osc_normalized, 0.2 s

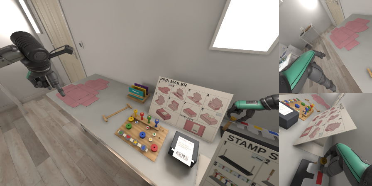R 562 -470 128, 0 1 -100, 58 82 0, 18, tips 15 24 124, 15 68 125, 7 44 66, -10 42 59, -22 40 53. L 427 452 327, 1 0 -100, -42 -91 -1, 96, tips 15 12 123, 24 -106 124, 6 -107 125, -10 -40 66, -21 -39 59. Base. Head 9 31. Camera 121 14 570, 80 13 -58, 15 -99 -1

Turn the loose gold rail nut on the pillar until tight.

[0.002, 0.002, -0.005, 0.000, 0.000, 0.000, 0.63, 0.000, 0.000, 0.000, 0.000, 0.000, 0.000, 0.000, 0.000, 0.000, 0.000, 0.000, 0.000, 0.000, 0.000, 0.000, 0.000, 0.000, 0.000, 0.000, 0.000, 0.000, -1.00, 0.000, 0.000, 0.000, 0.000, 0.000, 0.000, 0.000, 0.000, 0.000, 0.000, 0.000, 0.000, 0.000, 0.000, 0.000, 0.000, 0.000, 0.000, 0.000, 0.000]
